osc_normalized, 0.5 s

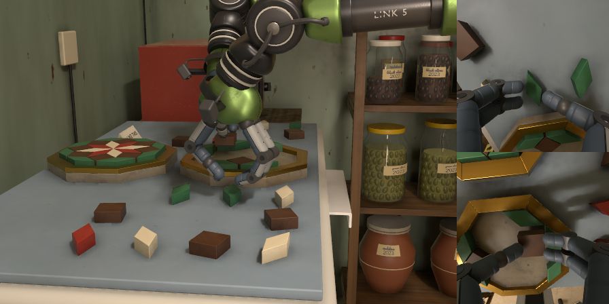R 523 -46 62, 0 0 -100, 0 -100 0, 24, tips 0 -21 129, 12 21 131, -12 21 131. L 481 173 42, 0 0 -100, 95 -32 0, 23, tips 0 20 129, 12 -20 131, -12 -20 131. Base. Camera 373 928 273, 14 -96 -24, -99 -14 -2

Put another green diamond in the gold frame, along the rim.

[0.012, -0.018, -0.092, 0.000, 0.000, 0.000, 0.85, 0.000, 0.000, 0.000, 0.000, 0.000, 0.000, 0.000, 0.000, 0.000, -0.001, -0.001, -0.085, 0.000, 0.000, 0.000, 0.63, 0.000, 0.000, 0.000, 0.000, 0.000, 0.000, 0.000, 0.000, 0.000, 0.000, 0.000, 0.000]
